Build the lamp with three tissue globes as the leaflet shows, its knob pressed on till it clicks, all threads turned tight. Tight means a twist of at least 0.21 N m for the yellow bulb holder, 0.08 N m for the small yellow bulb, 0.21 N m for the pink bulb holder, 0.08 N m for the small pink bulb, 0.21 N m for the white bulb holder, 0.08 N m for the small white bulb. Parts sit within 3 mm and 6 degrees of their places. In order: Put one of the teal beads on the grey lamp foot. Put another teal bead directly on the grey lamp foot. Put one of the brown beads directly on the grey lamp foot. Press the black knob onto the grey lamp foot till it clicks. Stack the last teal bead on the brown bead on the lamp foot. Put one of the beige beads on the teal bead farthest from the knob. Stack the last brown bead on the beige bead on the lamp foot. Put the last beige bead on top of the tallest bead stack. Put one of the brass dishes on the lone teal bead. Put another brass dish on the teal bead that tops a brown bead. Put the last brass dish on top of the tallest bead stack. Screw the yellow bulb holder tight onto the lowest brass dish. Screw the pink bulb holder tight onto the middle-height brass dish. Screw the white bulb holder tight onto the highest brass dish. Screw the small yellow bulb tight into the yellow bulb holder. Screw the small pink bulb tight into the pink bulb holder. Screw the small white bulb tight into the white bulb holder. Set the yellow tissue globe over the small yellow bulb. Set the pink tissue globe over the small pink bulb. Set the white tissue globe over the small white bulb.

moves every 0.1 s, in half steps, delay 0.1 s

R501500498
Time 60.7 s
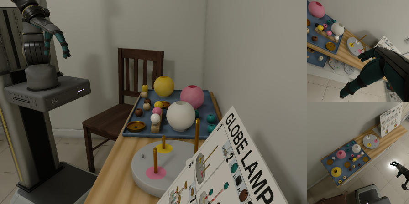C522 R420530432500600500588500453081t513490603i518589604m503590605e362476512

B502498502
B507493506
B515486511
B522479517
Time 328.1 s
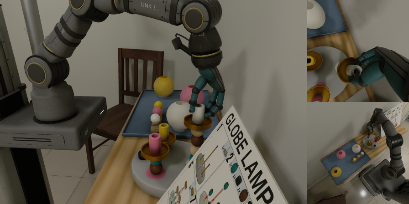C522 R527557373458590490588543521025t512520604i519557605m504558605e458494410

R499500490500632502500t504523493
R497500492500630502500
R495500491500632502500
R493500493500632502500
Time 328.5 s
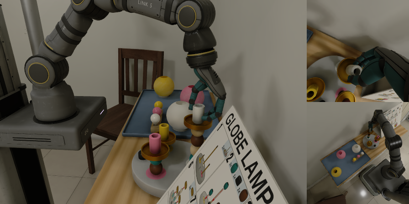C522 R526557373467590528570543443025t513520604i519557605m503558605e458492417

R492500495500632502500
R492500497502632502500e520518534
R492500497502632500500
R492500499502632500500
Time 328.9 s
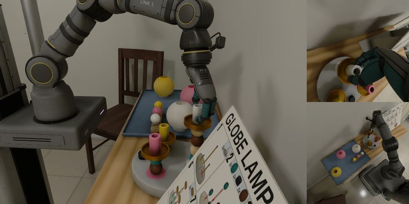C522 R526557372498590543506543410025t513519604i519557605m503558605e461494423

R492500501502630500500
R494500503502630500500
R493500505502632500500
R495500506502632500500
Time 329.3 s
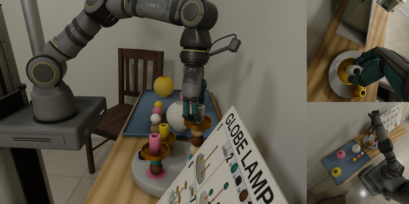C522 R526557373530590531439543433025t512520604i519557605m503558605e464498426

R497500506504630500500
R497500506504620498500
R499500506502604498500e517524496
R500500504502568498500
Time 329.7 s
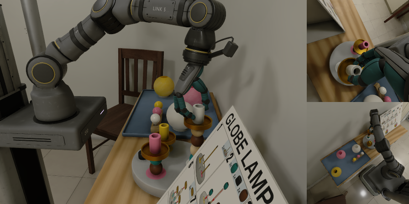C522 R525557373543590502410543493025t512520604i519557605m503558605e468503426

Rt505523492i498484495
hold
R500500498500502498500
hold
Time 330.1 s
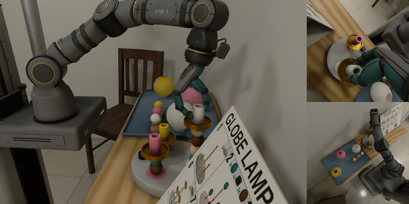C522 R525557373542590497410543506025t514520604i519557605m503557605e469504425

Rt502517496i498488497m501494498
Rt502513497i498490498m501495499
Rt501505499i500496499m500498499
Rt500500499i501500500m500501500
Rt500499500i501501500m500502500
R500500498500496498500t500499500i500501500m500503500
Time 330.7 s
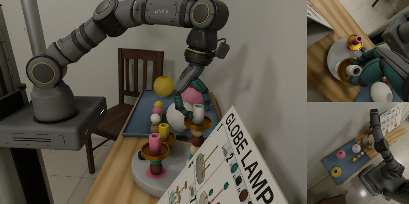C522 R525557373543590496410543506029t513517604i519559606m503558605e469504425

R500500496500474498500t500498500i500502500m500503500
R502500496500446498500t500495500i500506500m500506500
R503498492500410500500i500507499
R505500492500384500500t500498500i499504499m500504500
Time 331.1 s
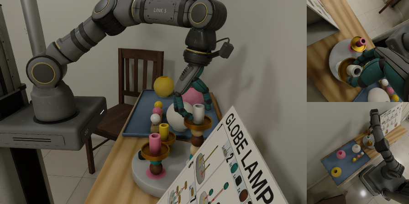C522 R526557373544590506411544488037t513514604i519563606m503563605e468503426

R505500492500370500500i499501500
R507500495500364500500
R509498495500362500500
R508498497498362500500
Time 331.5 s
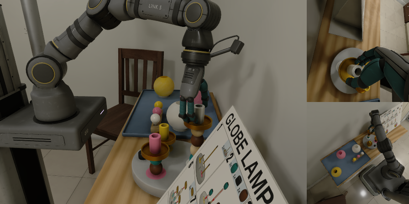C522 R526557373522590538455544423040t513513604i518566605m503566605e464498425

R508498499498362500500e481478486
R508498501498364500500
R510500503500364500500
R508500503500364500500
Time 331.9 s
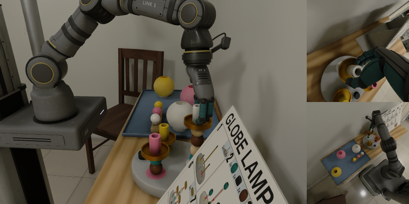C522 R527557373486590541528543414040t513513604i518565605m503566605e460494422

R508498505500362500500
R505498507500362500500
R503500508500362500500
R501500508500364500500
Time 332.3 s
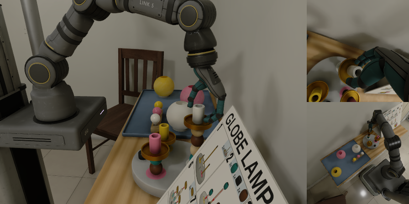C522 R527557374460590517583544465040t513513604i518565605m503566605e458493415

R499500508500364500500
R497498508500362500500
R495500506500362500500
R493500505500362500500e508514479
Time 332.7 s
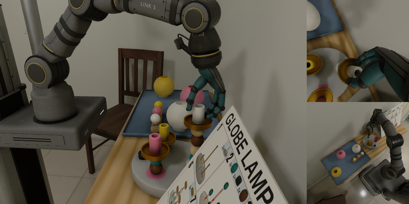C522 R527557374459590485585544530040t513513604i518565605m503566605e458493411

R494500503502364500500
R492500503502364500500
R492500501500362500500
R490500499500362500500
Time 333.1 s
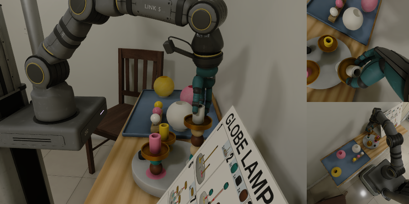C522 R526557374489590458524544587040t513513604i518565605m503566605e459496406

R490498499500362502500
R490498495500366502500
R494500495500376500500
R497500494500392500500
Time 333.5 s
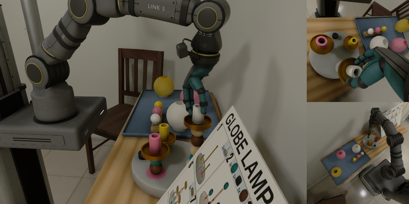C522 R526557373520590461459544580040t513513604i518565605m503566605e459497405

R498500496500428500500
hold
hold
hold
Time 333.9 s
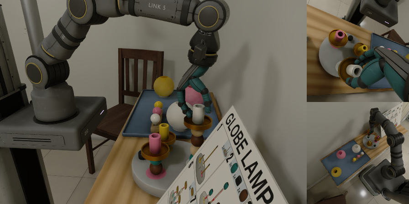C522 R526557373534590472431544557040t513513604i518565605m503566605e459496404

hold
R498498502t499505500i500495500m500495500
R498498502500500500500
Ri500495500m500495500
Rt500499500i500495500m500495500
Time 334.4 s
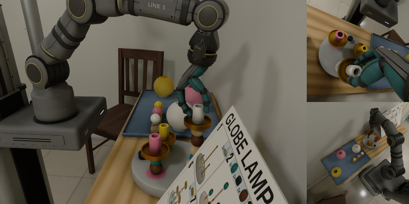C522 R525557373534590472431544557032t512516604i518561605m503561605e459496405

Ri500495500m500495500
Ri500499500m500495500
Rm500495500
Rt500501500i500498499m500499500
Rt501513498i500490497m500496498
R502500498500504500500t502525494i499483495m500492497
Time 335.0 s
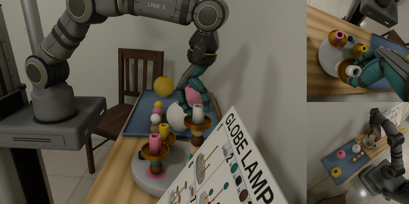C522 R525557374534590472431544557028t513516604i518557605m503557605e459496405

R502498500500526500500m500492497
R504498500500554500500t502523493i499484495m501491496
R506500503498588500500t503526492i499482494m501489496
R508500503498614498500t504529490i499480493m501488495e505500509
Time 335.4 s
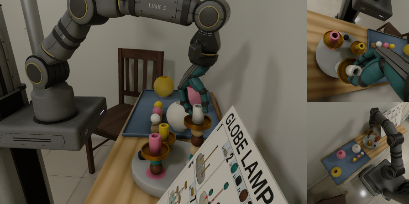C522 R526557374527590466444543571025t512519604i518556605m503557605e459497404

R508500501498630498500t504530489i499479492e503496510
R508498499498634498500
R508498497498634500500
R509498495498636500500
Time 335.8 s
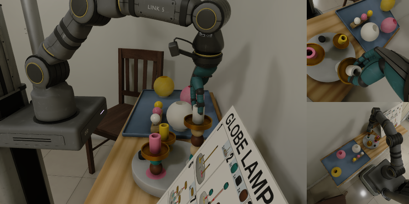C522 R526557374490590458519543588025t511519604i517556605m503557605e460497406

R507500495498636500500
R505500492498636500500
R503498492498636500500
R501498492498636502500
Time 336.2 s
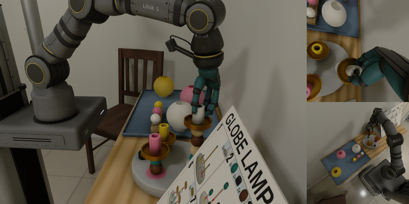C522 R527557373463591480579542545025t511519604i517556605m503557605e458494408

R499498490498634502500
R497500492498634502500e502492538
R495498491498634502500e506494541
R495498493500636504500
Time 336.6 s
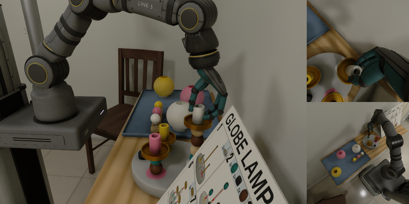C522 R527557373459591510589542481025t511519604i517556605m503557605e458493412

R493498493500636504500
R490500495500636504500
R490500497500634502500
R490498499502634502500
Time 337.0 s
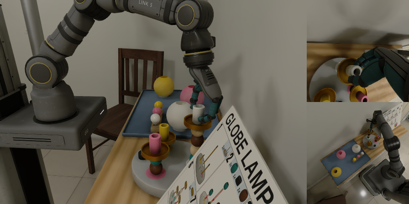C522 R526557372484591539537542417025t511519604i517556605m503557605e459493421

R490498501502624502500
R490500501504612502500
R492500503504596502500t508529489m501487495
R492500503504582502500e519520512
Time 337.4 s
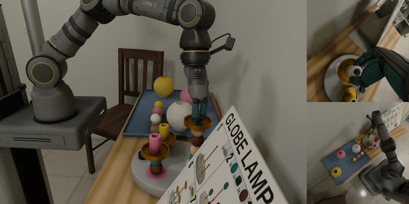C522 R526557372511591541480542412025t509519604i518556605m503558605e461495424

R493500505504570500500e517518510
R493500505504560500500
R493500505504552500500
R495498506504544500500
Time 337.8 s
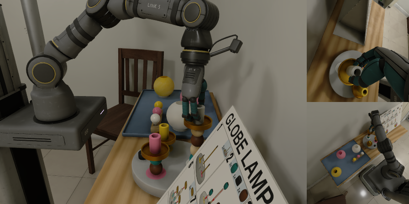C522 R526557372527591533445542427025t509519604i518556605m504558605e464498427

R495498506504530500500t510529489m500485495
hold
Rt512529489m500485494
hold
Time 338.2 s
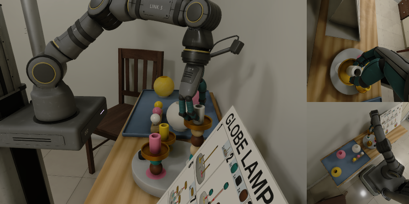C522 R526557372531591527434541437024t508520604i518555605m504558605e465499427

Rt513529488
Rt511523493i499485495m500488496
R498500504506500499500t504508499i499495499m500496499
Rt499499500i499500500m500501500
Rt499499500i499501500m500502500
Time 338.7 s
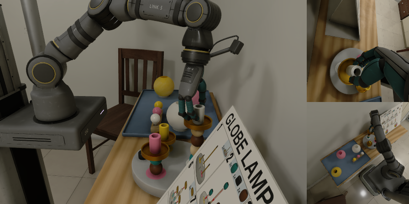C522 R526557372531591528434542438026t508519604i519557605m503558605e465499427

Rt500498500i499501500m500503500
Rt500498500i500501500m500503500
R498496500t501495500i500505500m500506500
R493480493t503491500i499511499m500510500
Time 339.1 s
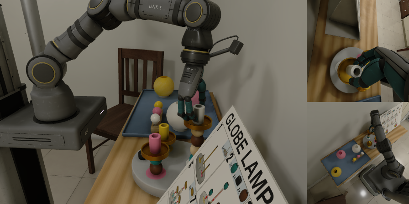C522 R525557373532590529434543438033t508516604i519561606m503562605e465499426

R485458486t504493500i499512499m500508500
R476434477500490502500i499506500m500504500
R473418475500482504500t502498501
R475412485499474506500t501499501
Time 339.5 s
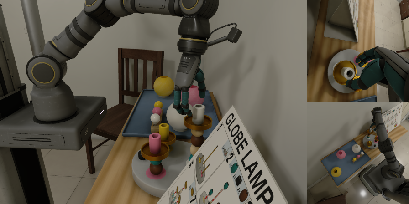C522 R523549370530590530436543436048t511509604i518571605m503570605e463497425

R481416508501470506500
R485434543501466506500
R486456575499464508500t501501500
R487482597499460508500
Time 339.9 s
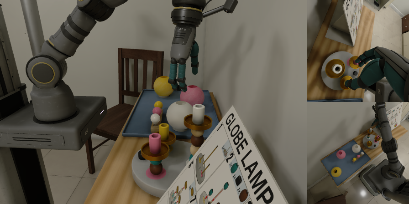C522 R519534376519591536450541424049t512509605i517570605m503570605e457491426

R487502605499456510500
R489518605499456510500
R489528603497456510500e455480545
R491534602497456510500e459484540
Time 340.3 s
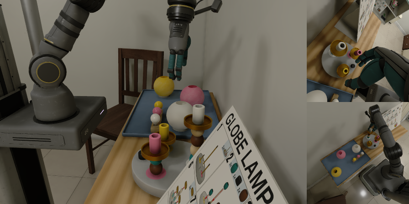C522 R516536395504593538470537412048t513509605i517570605m503570605e448486435

R491536598497454510500e462486534
R492538594497454508500e465488526
R492542594495456508500
R492544594495456508500
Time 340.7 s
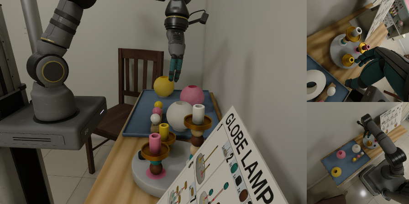C522 R514543412489593534494534406048t513509605i517570605m503570605e442484440

R492546594495456508500
R492548594495456506500
R492550596493456505500
R492554596493456505500
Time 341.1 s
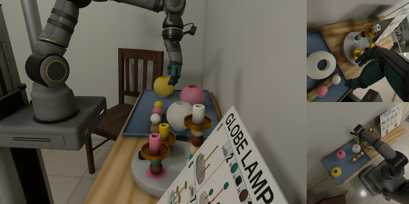C522 R512552429477594526519530407048t513509605i517570605m503570605e438484445

R489558597493456505500
R489562599493456505500
R487566601492456503500
R485572599492458503500
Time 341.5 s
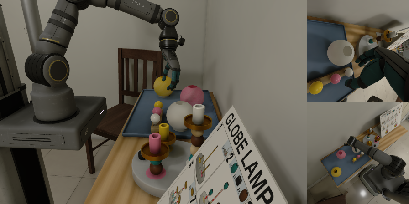C522 R510562444469594515540527412048t513509605i517570605m503570605e437485449

R482574593494460501500
R482572569496470502500
R481562542498480502500
R488540517
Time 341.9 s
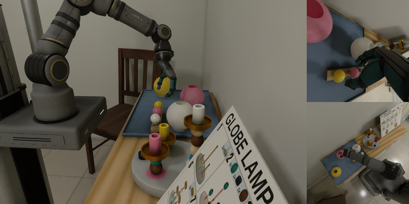C522 R506576460466594503559524423048t513509605i517570605m503570605e437490458

hold
hold
hold
hold
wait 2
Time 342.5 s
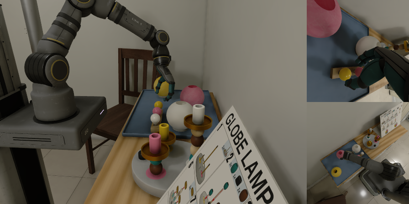C522 R506578461465594503560524424048t513509605i517570605m503570605e437491459

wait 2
R496516496
R492532495
R488544497
R486544496
R488536497
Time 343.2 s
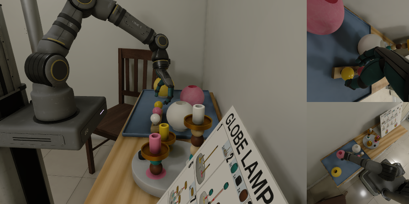C522 R504584460465594503560524424048t513509605i517570605m503570605e438492460

R490528499
R494516499
hold
hold
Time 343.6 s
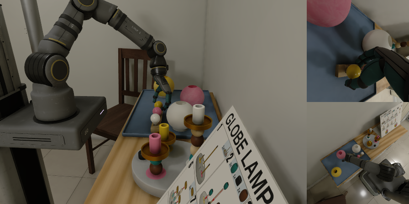C522 R502589460465594503560524424048t513509605i517570605m503570605e438493462

hold
Rt500504500i500495500m500495500
hold
Rt500505500i500495500m500495500
Rt500504500i500495500m500495500
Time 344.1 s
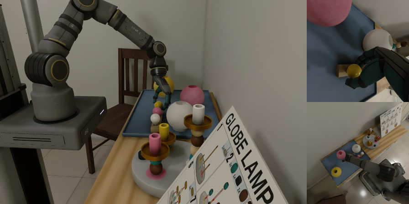C522 R502589460465594503560524424041t513512605i517566605m503565605e438493461

Rt500504500i500495500m500495500
Rt500504500i500495500m500495500
Rt500504500i500495500m500495500
Rt500505500i500495500m500495500
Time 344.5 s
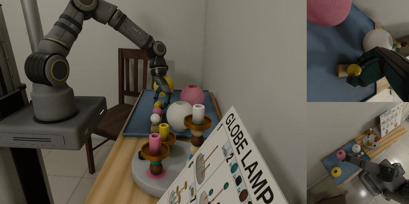C522 R502589460465594503560524424031t513517605i517560605m503560605e438493461

Rt500500499i500495500m500499500
Rt500504499i500498499m500499499
Rt500510498i500496499m500497499
Rt501516497i500493498m500496498
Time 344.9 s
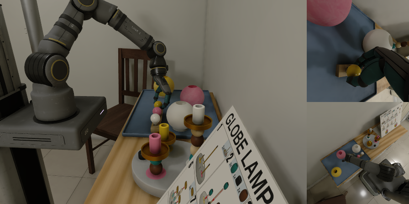C522 R502589460465594503560524424028t513517604i517557605m503558605e438493461

R500490498i500492498m500495499
R500474498t501514497i500491498
R500460496500498500500e483484490
R501454494500496500500m501494498
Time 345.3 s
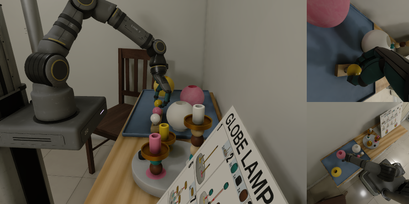C522 R502585460465594503560524424026t513519604i518557605m503557606e437492460

R501454490500494500500
R502454486500490500500
R501450472500486500500
R503440452500480500500
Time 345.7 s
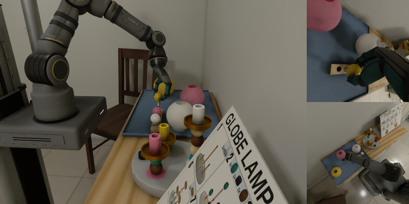C522 R502577458466594501565524428026t513519605i518557605m504557605e434487456

R504434428500474500500
R504434408500468500500
R506440392500466500500
R507448384500462502500
